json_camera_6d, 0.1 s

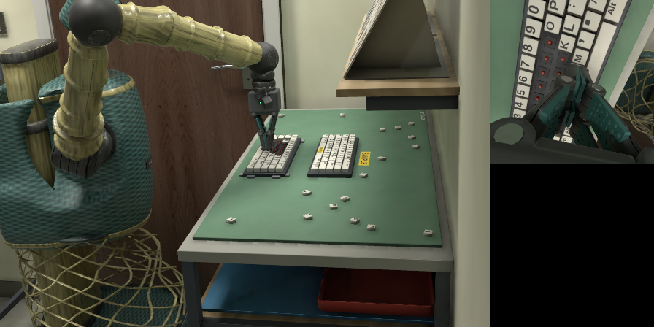R 60 -56 1835, 7 96 27, -97 0 23, 0. Base. Camera 600, -7 -94 -33
{"arm": {"position": [0.060, -0.056, 1.835], "rotation": [-0.220, 0.278, -0.935, -0.973, 0.002, 0.229], "gripper": 0.000}, "base": [0.000, 0.000, 0.000]}

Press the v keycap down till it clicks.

{"arm": {"position": [0.061, -0.039, 1.840], "rotation": [-0.220, 0.266, -0.939, -0.974, -0.006, 0.227], "gripper": 0.000}, "base": [0.000, 0.000, 0.000]}
